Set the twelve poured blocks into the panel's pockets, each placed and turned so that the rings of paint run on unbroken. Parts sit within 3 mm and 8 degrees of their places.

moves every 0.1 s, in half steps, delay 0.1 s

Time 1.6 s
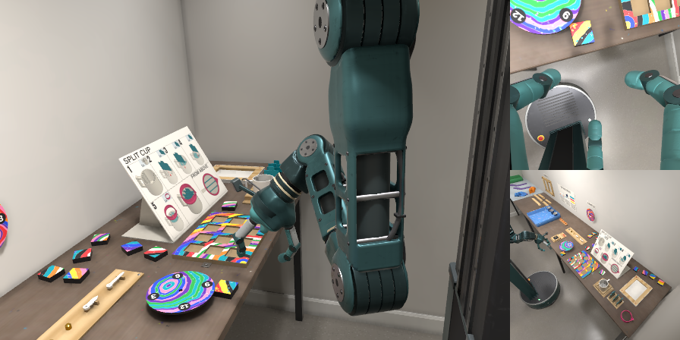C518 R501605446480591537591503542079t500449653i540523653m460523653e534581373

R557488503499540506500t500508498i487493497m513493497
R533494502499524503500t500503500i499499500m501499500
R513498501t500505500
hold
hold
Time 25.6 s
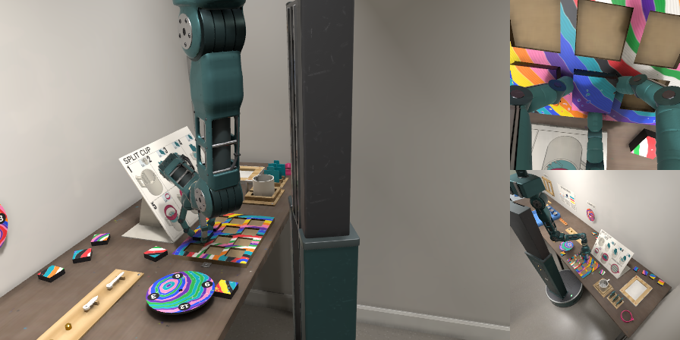C518 R451640527500600500435500424047t500465652i530517652m477513651e475581458

Rt501513496i488486495m500496499
Rt500507498i494493498m500498500
R497500499t500501500i500500501m500500501
Rt500499500i501500500m499501500
Rt500499500i501501500m498501500
R499500498t500499500
R500498500
R498486501i501500500
R497466502t500500499
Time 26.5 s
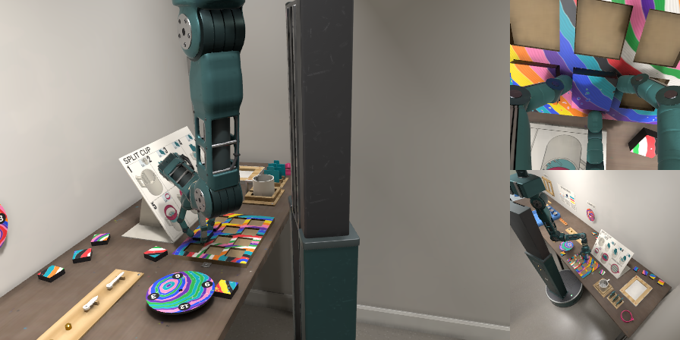C518 R450640527500600500436500424052t500462653i531518652m475514651e475581458

R483444511506502501500t500495499i505503499m494504500
R464426526515502505500t500493500i506504500m489506501
R447410532523504509500t500495500i505503500m489506501
R436396530527506516500
R433386522529504522500
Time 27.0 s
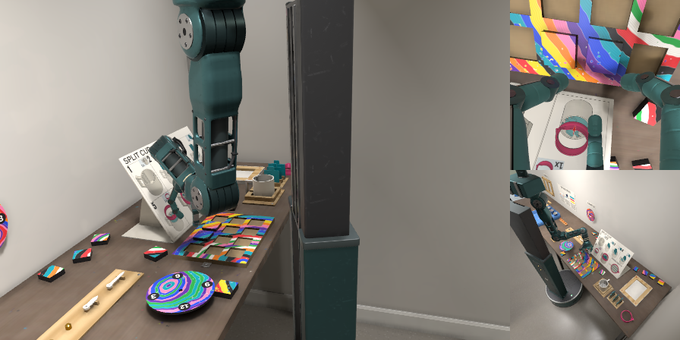C518 R443624532496599510434505425066t500457652i537521652m467519652e472581461

R437382510527502523500
R439380502523498523500m499501500
R434382498519490521500
R424390497517484515500
R409402500513478508500
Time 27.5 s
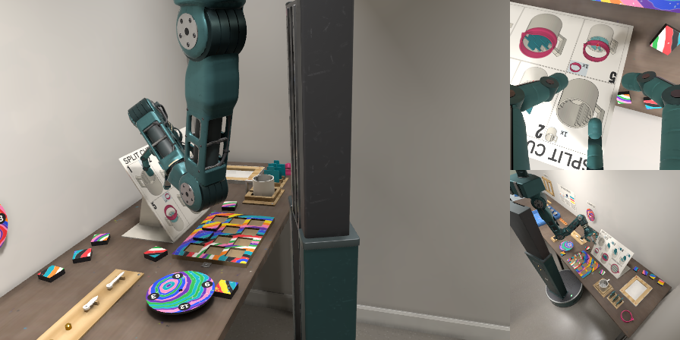C518 R425592535476592532433508426069t500457652i537522652m463521652e465579466

R394420502508468497500
R381440504503458486500
R376468507496450476500
R380500510491442468500
R388532508487436465500
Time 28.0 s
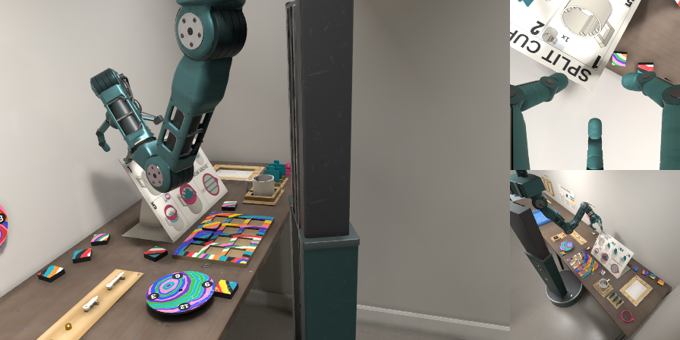C518 R397573535472592528461515409070t500457652i537522652m463521652e444569476

R404560503485434467500
R422586498486434468500
R441606491490438471500
R460624490492452477500
R477634494494468487500
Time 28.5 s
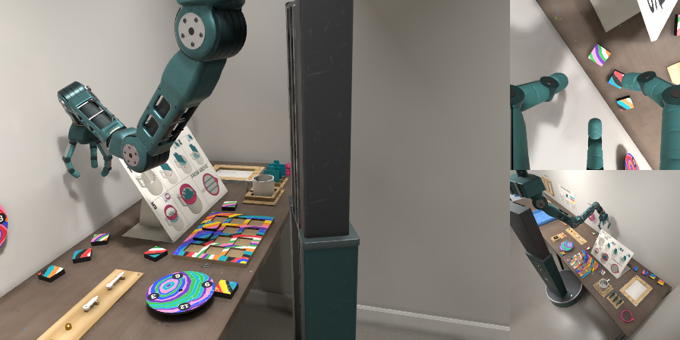C518 R373590535494600506523507403070t500457652i537522652m463521652e431560482

R488634500494484494500
R498624504494494499500
R502600506497500502500
R501572504
R501544502499500503500
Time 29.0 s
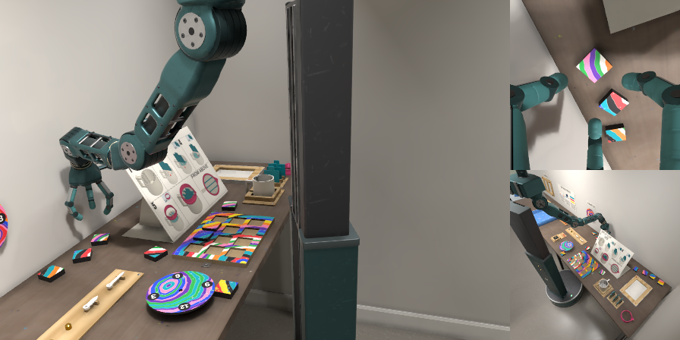C518 R369621535501600500538500407070t500457652i537522652m463521652e430558482

hold
R503506501
hold
hold
R500504500
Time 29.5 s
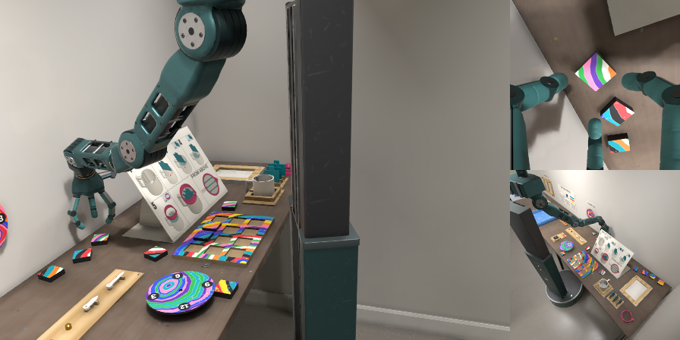C518 R369627535500600500538500408070t500457652i537522652m463521652e430558483

R500518500e500518500
R500534500e500536500
R502544499e500546500
R500538500e500544500
R500528500e500532500
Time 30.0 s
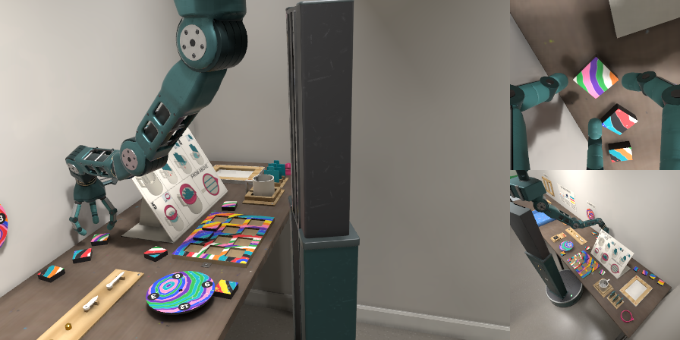C518 R369633535500600500538500407070t500457652i537522652m463521652e430564483

hold
hold
hold
hold
hold
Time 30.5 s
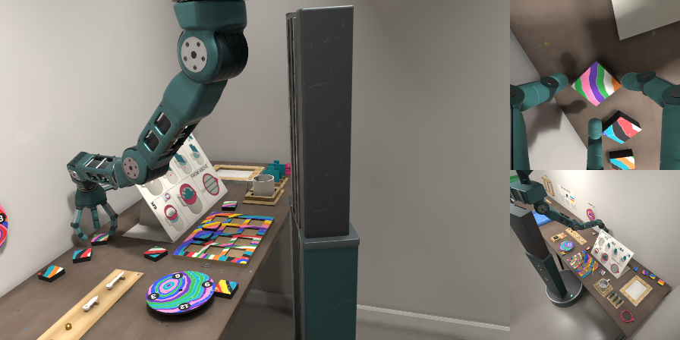C518 R369637535500600500538500407070t500457652i537522652m463521652e430568483

R501512497
R501524497502500499500t500502500i498499500m501499500
R502526499t500503500i496498500m504498500
R500518500t500501500i499499500m501499500
R500510500t500506500i495497500m505497500
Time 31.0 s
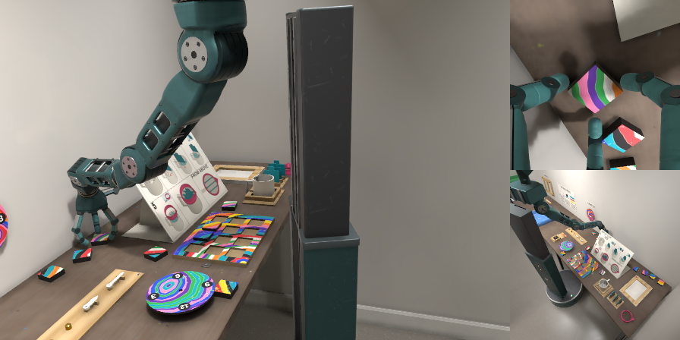C518 R369641535501600500538500407066t500459652i535520652m465520652e430567483

R500504500t500511500i491495500m509495500
Rt500511500i490494500m510494500
Rt500501500i498499500m502499500
Rt500504498i492496497m508496497
R500502500t500510496i486492494m514492494
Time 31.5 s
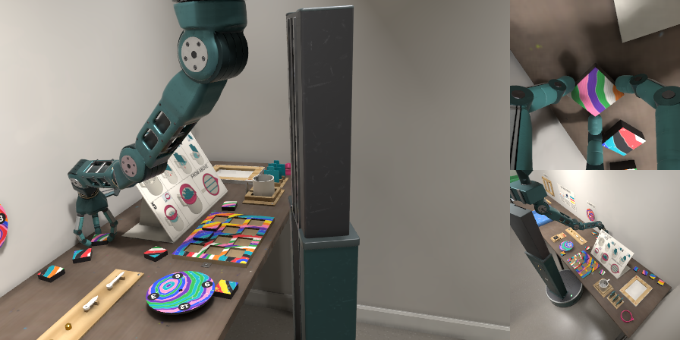C518 R369642535500600500538500407055t500464653i531518653m469518653e429567483

Rt500512496i484491494m516491494
hold
R500496500
R500484500
R502470499503498498500
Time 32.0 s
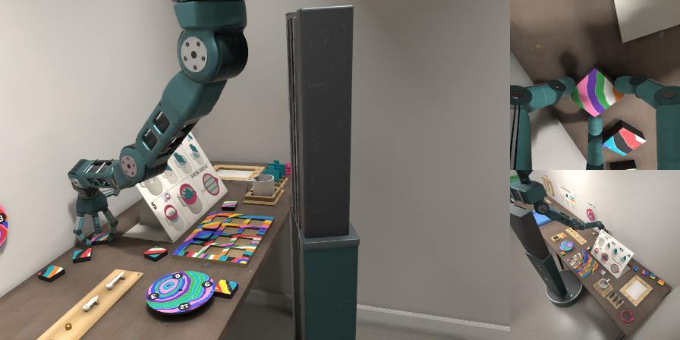C518 R369642535500600500538500407052t500466652i530517652m470517652e429567483

R505456490513490494500
R507446474525480491500
R504438452531474496500
R505436435530472506500
R511442426521474522500
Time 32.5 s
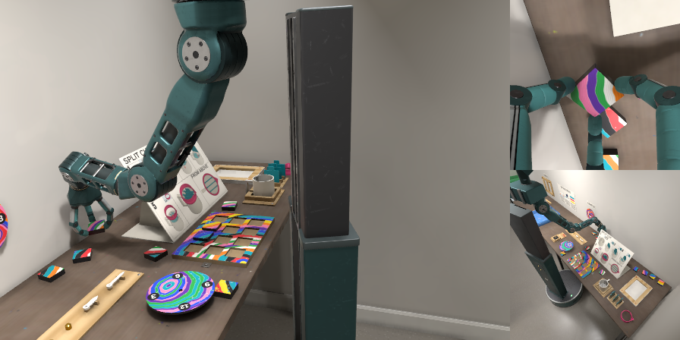C518 R370628528501598519551516416052t500466652i530517652m470517652e436575474

R521450426510476534500
R548456435501482542500
R575460446497488543500
R605468467497496528500
R624478486500502514500
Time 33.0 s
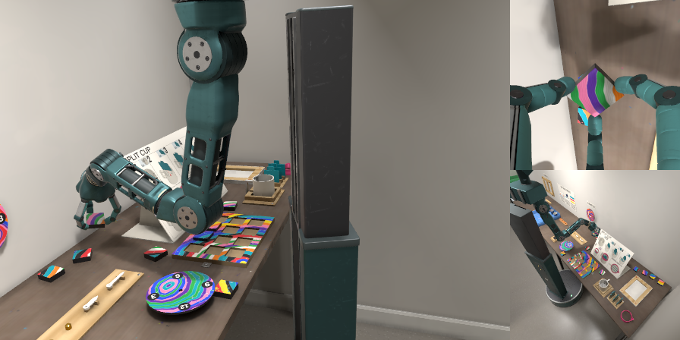C518 R382615512467592523555539426052t500466652i530517652m470517652e463589459

R633486499501510502500
R635490505502516496500
R634492508498524494500
R636496507495532492500
R634510503487538487500
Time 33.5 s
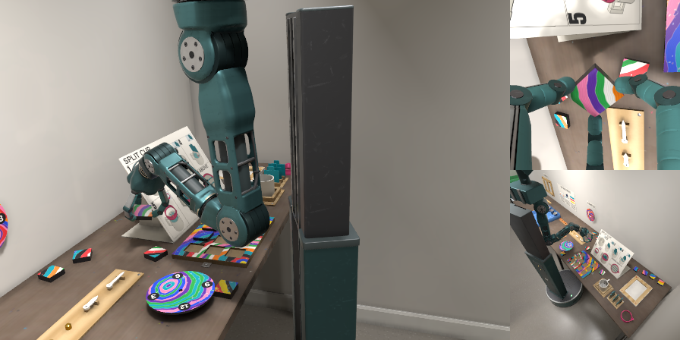C518 R418611512470591528544539419052t500466652i530517652m470517652e488591444

R630528498479542483500
R621552488470544479500
R608570482464542478500
R594576484466540481500
R581574488474538486500
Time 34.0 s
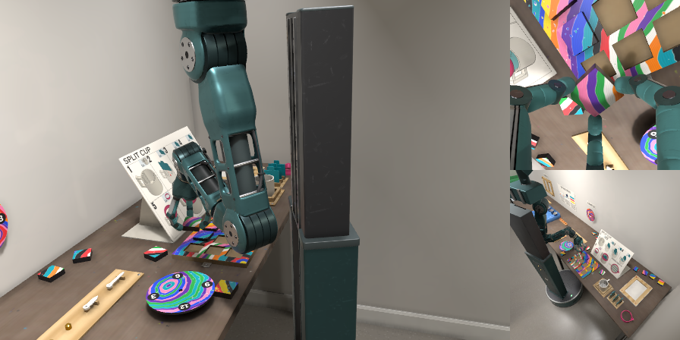C518 R452625509494599509511510401052t500466652i530517652m470517652e491589432

R558564491482530490500
R537548495488522493500
R518526498
hold
R500500500500500500500
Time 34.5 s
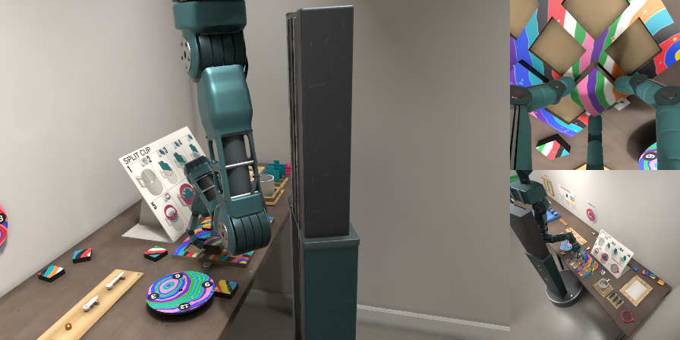C518 R462635507500600500495500400052t500466652i530517652m470517652e489588431

hold
hold
R498508501
R497518502t500509497i487493495m514491495
R498518501i487493496m513492496
R500514500t500508498i488493496m512492496
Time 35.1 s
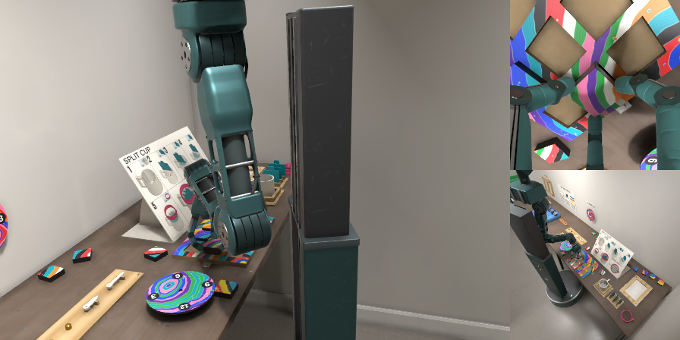C518 R461638507500600500495500400052t500466652i530517652m470517652e489588431

R501508497m512492496
R502504496m512492496
R502504496
R501506497
hold
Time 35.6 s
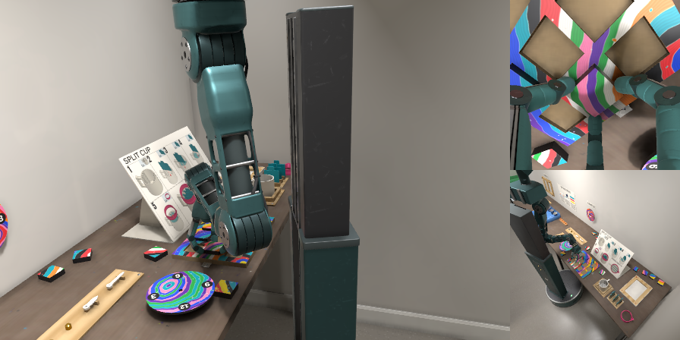C518 R462640507500600500495500400053t500465652i530517652m470517652e490588430

R502502499
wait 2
Rt500504499i494497498m506496498
R500500500t500501500i500500501m500500501
Rt500499500i501500500m499500500
R500498500t500498500i501501500m499501500
hold
R500494500i501500500
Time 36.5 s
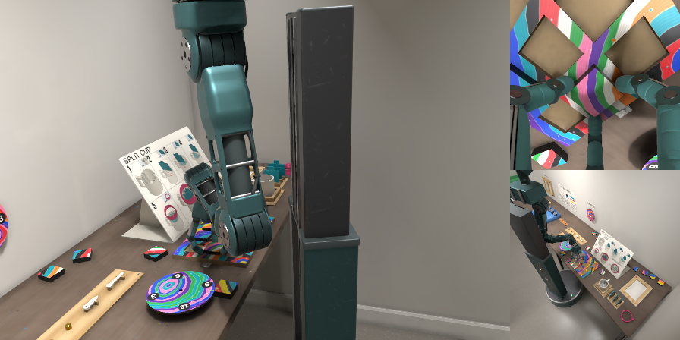C518 R462640507500600500495500400057t500463652i531518652m468519652e490588430

R497478499
R492458503506502501500t500498500i502501500m498501500
R475438509515504505500t500495500i506503500m495503500
R453424516524506511500t500495500
R426422522529510519500t500496500
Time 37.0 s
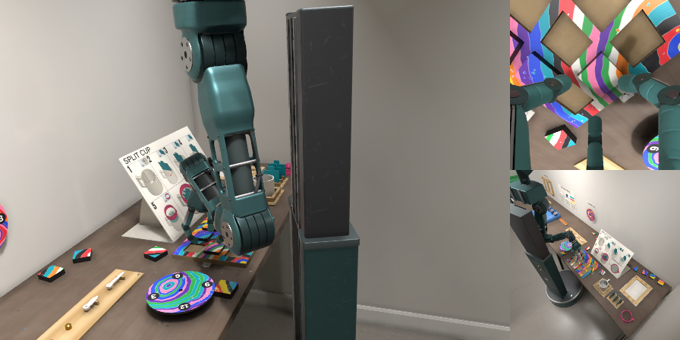C518 R458629508497600508493507401063t500460652i534520652m465520652e491588431

R405430524529514526500
R389450520522514531500
R376470514516514532500
R369488504504518528500
R366500497493522526500
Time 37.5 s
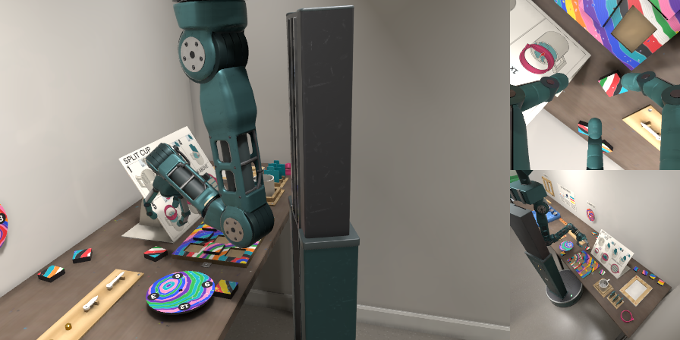C518 R429615513476592530476524406069t500457652i537521652m463521652e490590442

R367506494485526522500
R369506493482530519500
R371504496477532513500
R374506501476528504500
R388516504477512486500
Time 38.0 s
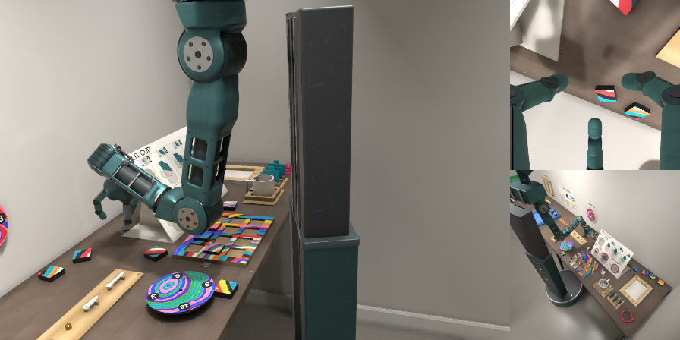C518 R394616512469592523449504414069t500457652i537521652m463521652e463589458

R406530502478492474500
R422542501483468466500
R435550499486450464500
R448556498490442471500
R458558499492442481500
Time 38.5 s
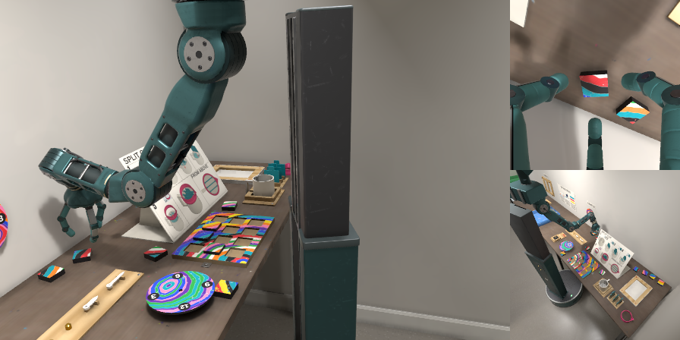C518 R372626512493600504470502405069t500457652i537521652m463521652e434576468

R472552501495452489500
R484542501497466495500
R496524501499482498500
R500510500
hold
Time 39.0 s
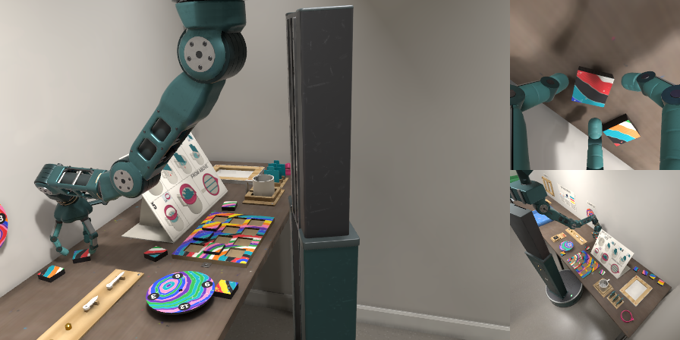C518 R366637511500600500501500400069t500457652i537521652m463521652e427571471

hold
R500512500
R500522500t500501500i499499500m501499500
R500524500t500503500i495497500m505497500
R500520500t500501500i498499500m502499500
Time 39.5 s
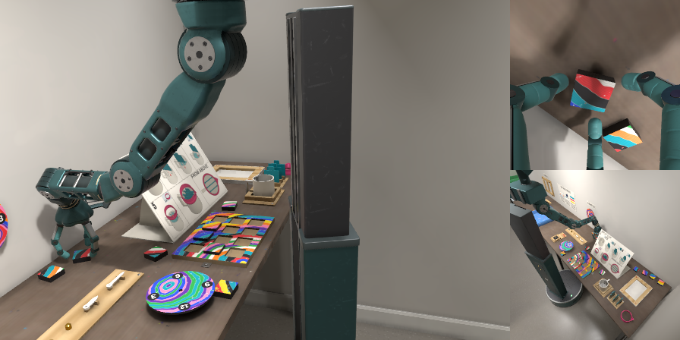C518 R366640511500600500501500400068t500458652i537521652m463521652e427571471

R498512501501502502500t500506500i495497500m505497500
Rt500511500i492495500m509495500
Rt500511500i491495500m509495500
Rt500501500i498499500m502499500
Rt500504498i492495497m508496497
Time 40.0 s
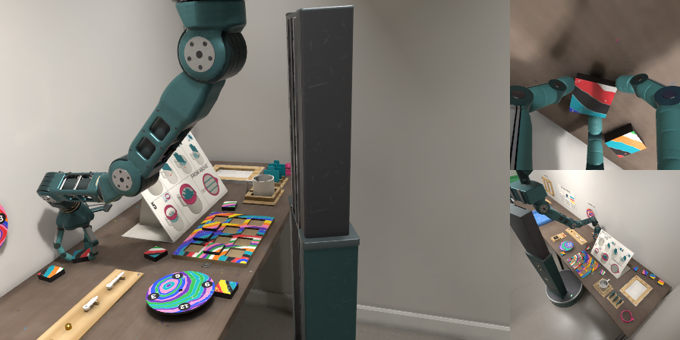C518 R366642512499600500500500400054t500465653i531518653m470518653e427570471

Rt500509496i485491494m514492494
Rt500512496i483490493m516491493
Ri484491494m515491494
R500498500
R502484499
R504468499
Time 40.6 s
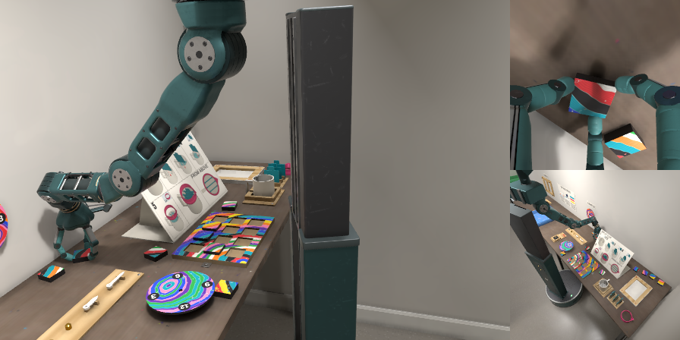C518 R366642512499600500500500400052t500466652i530517652m471517652e427570471

R516456502502502503500
R528450503504506507500
R544450502509510513500
R557450503513510520500
R570454502518510527500
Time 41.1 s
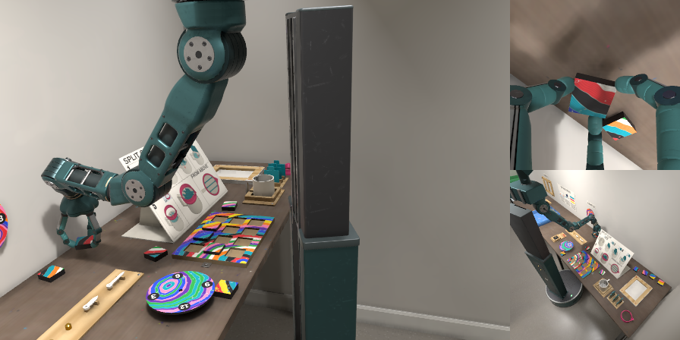C518 R371631512494600504496504400052t500466652i530517652m471517652e436577468

R578456499520510530500
R593458496520510530500
R608460496519512526500
R620470498513516516500
R628480502505520504500
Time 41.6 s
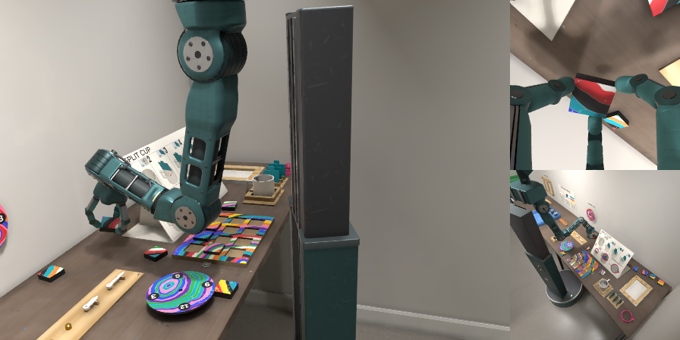C518 R394619512470593522484518403052t500466652i530517652m471517652e465590457

R629496507495524492500
R627514508484528482500
R621536502474530474500
R613552498468530469500
R599562495468530473500
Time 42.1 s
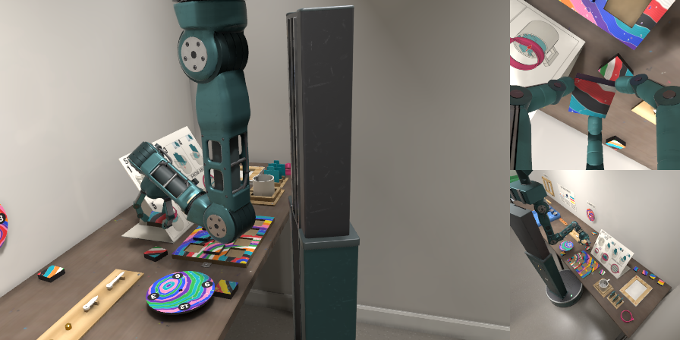C518 R428619513483596520464512408052t500466652i530517652m471517652e481591450

R580564495474528481500
R557558496482520488500
R534544497488514493500
R515524497
hold
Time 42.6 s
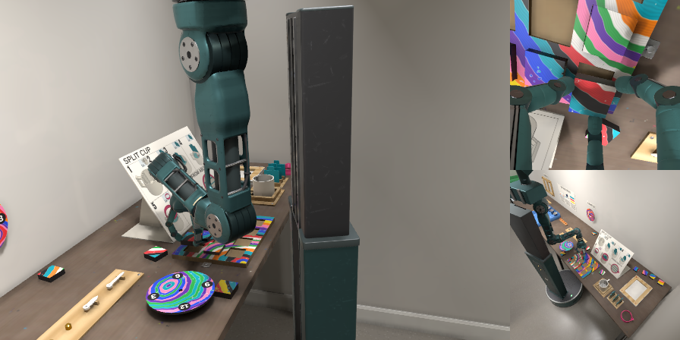C518 R447635511500600500446500416052t500466652i530517652m471517652e481591449

R500500500
hold
R501500502t500510497i485490494m514493495
R501508502i486491495m513493496
R501516502t500509497i487491495m512493496
R500516500i487491495m512494496
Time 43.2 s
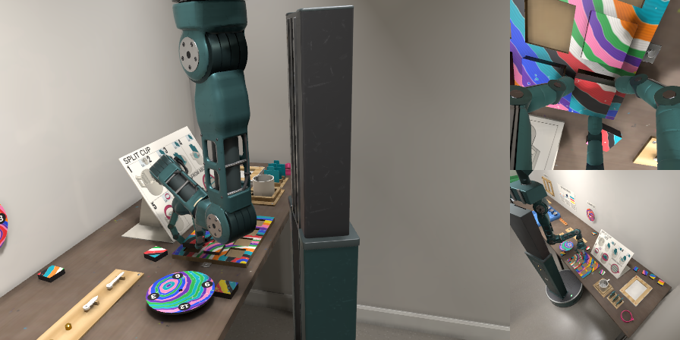C518 R448636512500600500445500416052t500466652i530517652m471517652e481591449

R500512500t500508498i487491495
R497508499i487491495
R494504499i487491495
R494504499i487491495
R497506499i488491495m511494496
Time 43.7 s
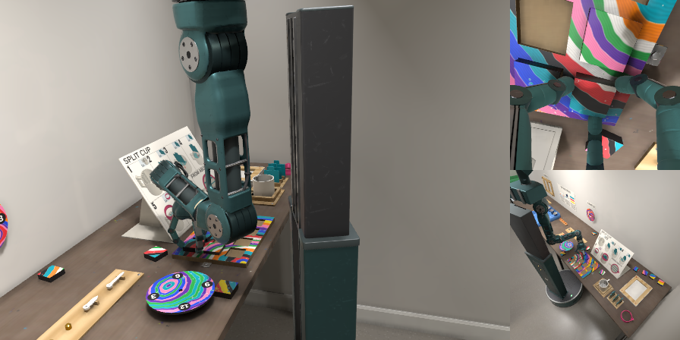C518 R448639511500600500445500416053t500465652i530517652m471517652e482591448

R497504499500500500500i487491495
Ri487491495
Rt500509497i487490495m512494496
Ri486490495m512493496
Rt500507498i489492496m509495497
Rt500502499i496497499m503498499
Rt500499500i501500500m499500500
R498498501t500499500i501501500m499501500
Rt500498500i501501500m498501500
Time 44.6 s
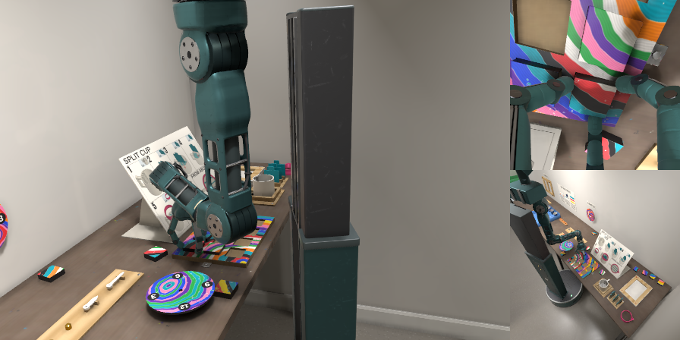C518 R447640511500600500445500416054t500464652i531518652m470517652e482591448

R500498500t500499500
R500492500
R497476499501504502500
R492458503504508502500t500497500i502501500m497502500
R476438506513522508500t500495500i505503500m495503500
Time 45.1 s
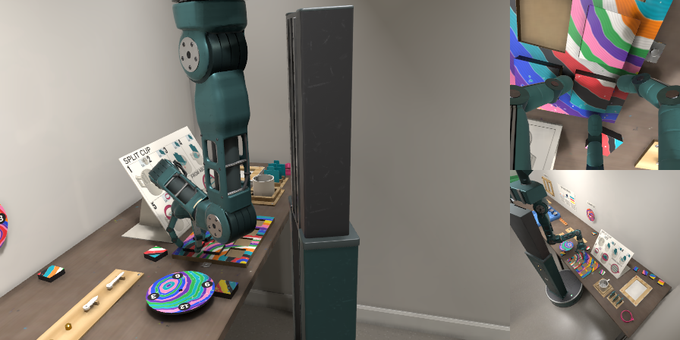C518 R447636511499600501443500418058t500463652i533519652m468518652e481591449

R453424512522534519500m495503500
R422426515528540532500
R399442514528540539500t500498501
R381470508521532539500m499501501
R371494503511516536500
